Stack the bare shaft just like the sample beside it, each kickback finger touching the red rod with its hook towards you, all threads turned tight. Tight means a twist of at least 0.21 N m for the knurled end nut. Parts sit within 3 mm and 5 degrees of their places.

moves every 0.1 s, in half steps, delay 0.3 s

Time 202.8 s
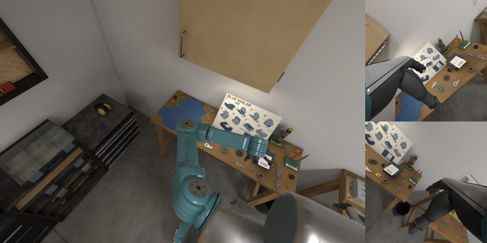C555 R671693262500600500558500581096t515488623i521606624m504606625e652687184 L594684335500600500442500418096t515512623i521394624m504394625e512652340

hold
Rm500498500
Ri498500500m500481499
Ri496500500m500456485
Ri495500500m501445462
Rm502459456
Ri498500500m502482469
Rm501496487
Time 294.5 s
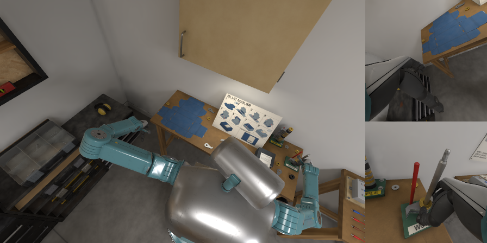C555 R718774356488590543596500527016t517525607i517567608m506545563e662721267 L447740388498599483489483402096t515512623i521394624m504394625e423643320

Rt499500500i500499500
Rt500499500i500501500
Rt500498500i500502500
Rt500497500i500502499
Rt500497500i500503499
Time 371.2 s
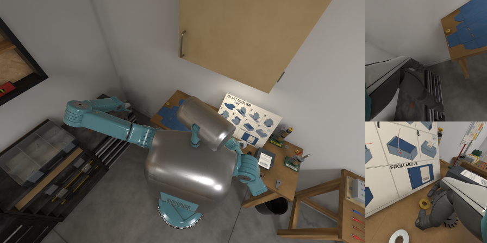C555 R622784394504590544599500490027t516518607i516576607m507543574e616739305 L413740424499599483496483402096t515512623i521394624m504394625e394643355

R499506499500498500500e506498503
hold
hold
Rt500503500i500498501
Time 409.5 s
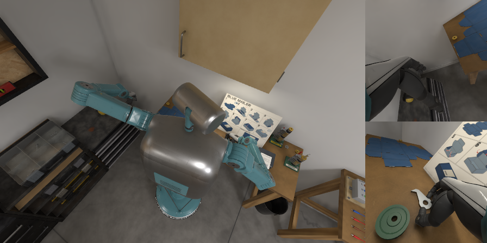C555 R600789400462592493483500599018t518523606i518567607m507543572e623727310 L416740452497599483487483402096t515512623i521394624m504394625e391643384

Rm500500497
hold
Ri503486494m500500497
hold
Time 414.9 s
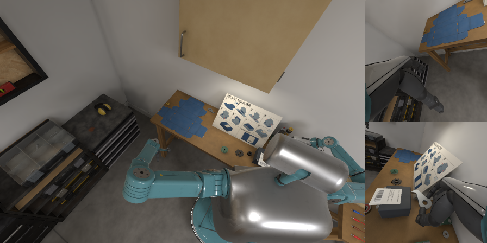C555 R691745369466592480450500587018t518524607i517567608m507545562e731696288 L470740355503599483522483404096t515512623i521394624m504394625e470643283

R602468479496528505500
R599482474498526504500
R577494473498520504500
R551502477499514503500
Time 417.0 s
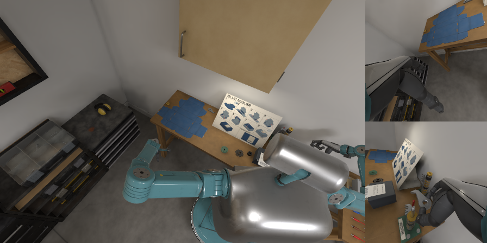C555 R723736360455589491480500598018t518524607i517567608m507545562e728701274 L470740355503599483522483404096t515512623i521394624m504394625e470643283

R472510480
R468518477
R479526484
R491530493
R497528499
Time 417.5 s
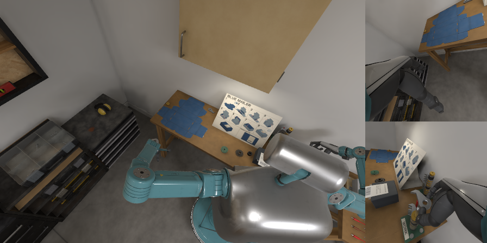C555 R720738357456589491480500598018t518524607i517567608m507545562e727703272 L470740355503599483522483404096t515512623i521394624m504394625e470643283

R500528500e499502498
R500528500e499502498
R502532499500502500500e495508496
R500538500500510500500e489514490
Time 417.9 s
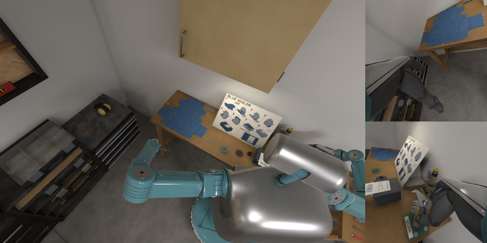C555 R718744356455589491480500598018t518524607i517567608m507545562e725706269 L470740355503599483522483404096t515512623i521394624m504394625e470643283

R500534500502520499500
R499524498500528500500
R501514497500530500500
R501504497500526500500
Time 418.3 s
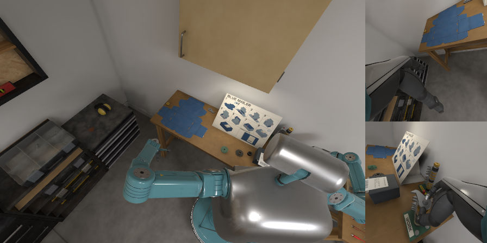C555 R718752356455589493485500599018t518524607i517567608m507545562e724708269 L470740356503599483521483404096t515512623i521394624m504394625e470643283

R499500498500518500500
hold
R500500500
hold
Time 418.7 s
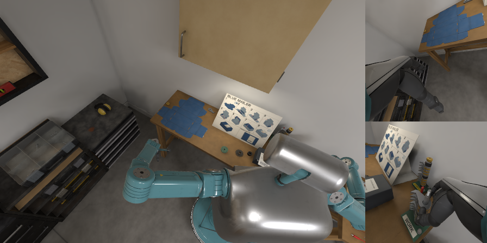C555 R718754356455589502505500600018t518524607i517567608m507545562e720711263 L470740355503599483522483404096t515512623i521394624m504394625e470643283

hold
Rt500506497i501493497
Rt499500500i500499500
Rt500499500i500501500
Rt500498500i500502500
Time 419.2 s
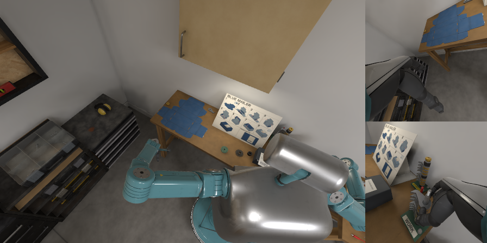C555 R718754355455589503506500600018t517524607i517567608m507545562e719711262 L470740355503599483522483404096t515512623i521394624m504394625e470643283

Rt500497500i500502500
Rt500496500i500502499
Rt499495499i499506499m500499504
Rt499497499m500499506
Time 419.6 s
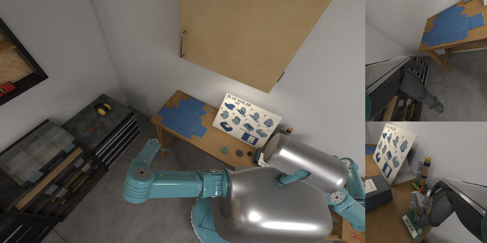C555 R718754355455589503506500600020t517523607i517569609m507545562e719711262 L470740355503599483522483404096t515512623i521394624m504394625e470643283

Rm500500507
Rm500500506
Rt500501500m500500506
hold
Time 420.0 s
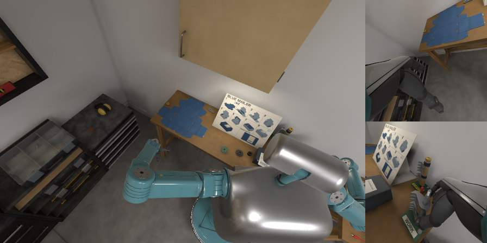C555 R718754355455589503506500600027t516518607i516574608m507544566e719711262 L470740355503599483522483404096t515512623i521394624m504394625e470643283

R512494500
R532482499
R541486503501498497500
R537506511500496496500
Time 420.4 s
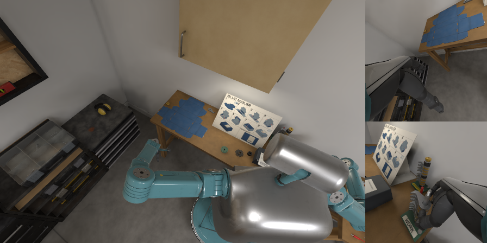C555 R718754355455589503506500600027t516518606i516576608m507544573e719711262 L470740355503599483522483404096t515512623i521394624m504394625e470643283

R532534530499494491500
R537562550501492486500
R541578562500488481500
R542584563499488479500
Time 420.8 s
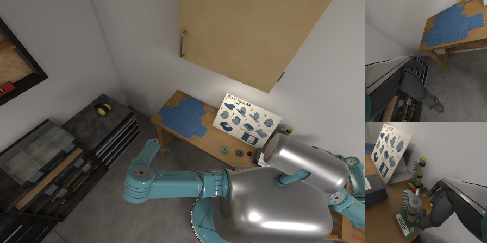C555 R725753356456590502505500600027t516519606i516576608m507544574e721710265 L470740355503599483522483404096t515512623i521394624m504394625e470643283

R537576555500490481500
R527560542502492485500
R515540526501494490500
R508522514
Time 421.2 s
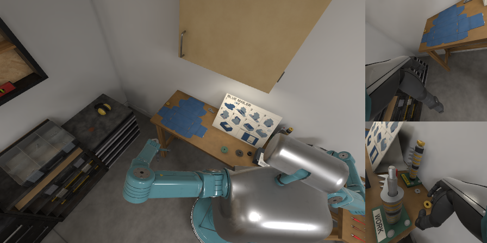C555 R734768368466594499497500600027t516519606i516576608m507544574e724711281 L470740355503599483522483404096t515512623i521394624m504394625e470643283

R504510507501500497500
R501504502501500497500
hold
hold
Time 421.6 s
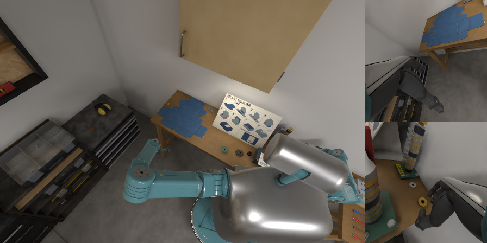C555 R738777375473596498492500600027t516519606i516576608m507544574e722716292 L470740355503599483522483404096t515512623i521394624m504394625e470643283

hold
hold
R497516514
R493532527
R493540532
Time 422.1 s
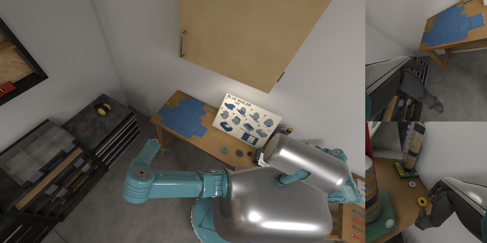C555 R739778375474597498492500600027t516519606i516576608m507544574e722716292 L470740355503599483522483404096t515512623i521394624m504394625e470643283

R494538525
R497534514
R499526505
R500514500
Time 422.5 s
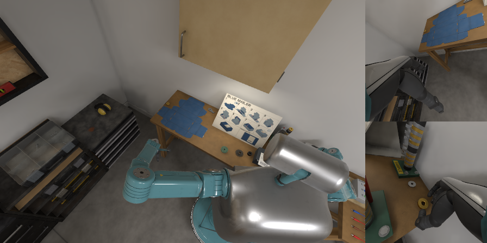C555 R738784379474597498492500600027t516519606i516576608m507544574e719719298 L470740355503599483522483404096t515512623i521394624m504394625e470643283

R500506500
hold
hold
Rt500504500i500495500
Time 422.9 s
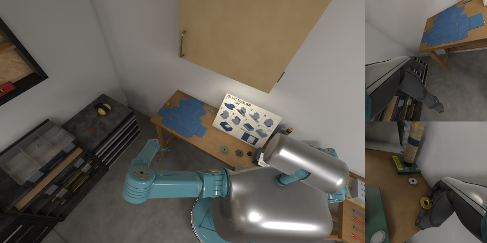C555 R737789381474597498492500600026t516519606i516575607m507544574e716721302 L470740355503599483521483404096t515512623i521394624m504394625e470643283

hold
R500504500
Ri500495500
hold
Ri501495500
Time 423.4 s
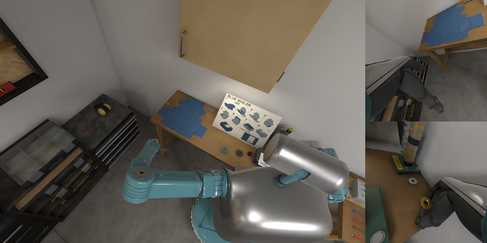C555 R737789381474597498492500600022t517521606i517571607m507544574e716721303 L470740355503599483522483404096t515512623i521394624m504394625e470643283

Rt500499500i500500501
Rt500504500i501497499m500500499
Rt500508498i501493497m500500497
Rt500512497i501490495
Rt500510497m500500497
Rt500511497i502488495m500500497
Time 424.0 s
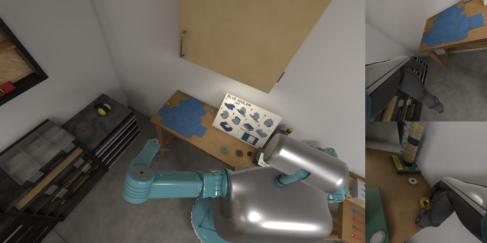C555 R737789381474597498492500600019t517522606i517567608m507544574e716721303 L470740355503599483522483404096t515512623i521394624m504394625e470643283

Rm500500497
Rm500500497
Rm500500497
hold
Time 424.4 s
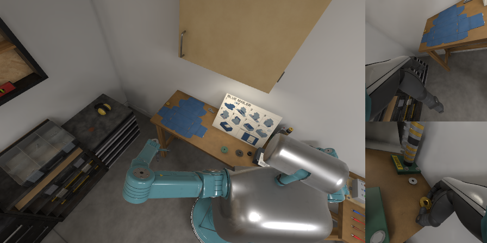C555 R737789381474597498492500600017t517524606i517567607m507544570e716721303 L470740355503599483522483404096t515512623i521394624m504394625e470643283

Rm500500497
hold
hold
Rm500501498
hold
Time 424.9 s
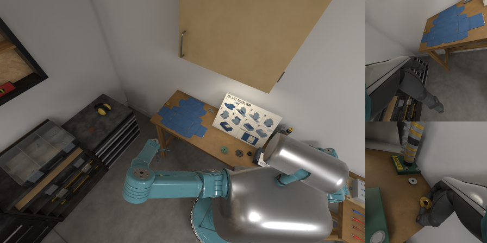C555 R737789381474597498492500600017t517524607i517567608m507544565e716721303 L470740355503599483522483404096t515512623i521394624m504394625e470643283

hold
R499496498
R499486498
R499470498t500509497i502489496
R497454495t500505498i501493498
R494428485t500504498i501494498
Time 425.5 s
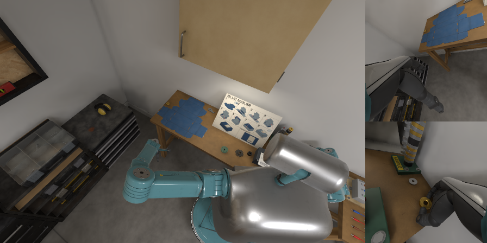C555 R737788381474597498492500600017t517524607i517567608m507545563e717721302 L470740355503599483522483404096t515512623i521394624m504394625e470643283

R489406478t500505497i501493497e540448439
R484394470501502502500t500507497i501491496e542436433
R480392466t500508497i502490496e533438434
R475392459t500509496i502489495e522446436
